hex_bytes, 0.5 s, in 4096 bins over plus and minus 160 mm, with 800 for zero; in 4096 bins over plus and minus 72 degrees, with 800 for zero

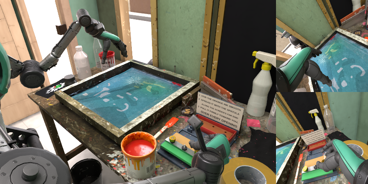R 155 466 483, -27 56 78, 94 -1 33, 21, tips 15 22 124, 15 72 125, 6 44 74, -10 40 66, -21 39 60. L -132 362 929, 0 100 0, -81 0 -59, 96, tips 15 12 123, 21 -106 124, 4 -106 125, -13 -107 122, -28 -104 102. Base. Camera 597, -3 51 86, 100 7 0

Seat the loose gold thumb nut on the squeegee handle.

76C7F18536D18C48B6C61800800800800800800800800800800800800800800800800800800800800800000800800800800800800800800800800800800800800800800800800
